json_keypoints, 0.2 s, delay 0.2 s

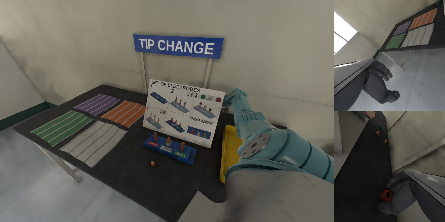R 354 -790 18, -3 -15 -99, 98 -21 0, 46, tips 15 17 125, 21 78 125, 4 78 125. L 447 299 213, 0 0 -100, -98 20 0, 41, tips 15 -19 124, 21 -75 125, 4 -75 125. Base. Head -46 37. Camera 133 -62 546, 55 -57 -60, -72 -70 0
{"right": {"points": [358.0, -772.8, 136.5, 322.0, -783.3, 17.7, 386.8, -797.3, 17.8], "thumb": [14.6, 16.6, 124.6], "index": [21.2, 77.8, 125.2], "middle": [4.1, 77.9, 125.3]}, "left": {"points": [447.1, 298.9, 332.7, 417.3, 304.8, 212.6, 477.2, 292.8, 212.7], "thumb": [14.8, -19.0, 124.1], "index": [21.0, -74.8, 125.2], "middle": [3.9, -75.3, 125.5]}, "base": [0.0, 0.0, 0.000], "head": [-0.801, 0.649]}

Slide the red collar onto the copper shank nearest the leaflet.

{"right": {"points": [358.2, -773.2, 136.2, 329.0, -785.2, 17.5, 380.3, -796.4, 17.6], "thumb": [14.6, 27.1, 124.6], "index": [21.2, 69.8, 125.2], "middle": [4.1, 69.4, 125.3]}, "left": {"points": [447.2, 298.7, 332.6, 417.6, 304.6, 212.6, 477.4, 292.6, 212.7], "thumb": [14.9, -18.2, 124.2]}, "base": [0.1, 0.0, 0.000], "head": [-0.799, 0.649]}
